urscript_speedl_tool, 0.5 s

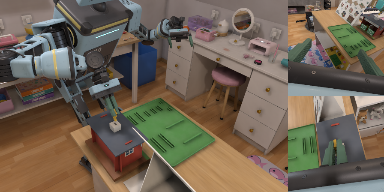R -91 568 700, 40 76 -51, -80 2 -60, 6. L 237 528 1291, 9 31 -95, -99 9 -7, 110. Base. Camera 1551, 2 57 82, 100 -4 0

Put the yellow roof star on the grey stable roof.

speedl(in_tool([-0.020, 0.002, 0.030, -0.02, -0.02, -0.02]), a=5) # right
rq_move(255) # right
speedl(in_tool([0.000, 0.000, 0.000, 0.00, 0.00, 0.00]), a=5) # left
rq_move(0) # left
set_base([0.000, 0.000, 0.000])
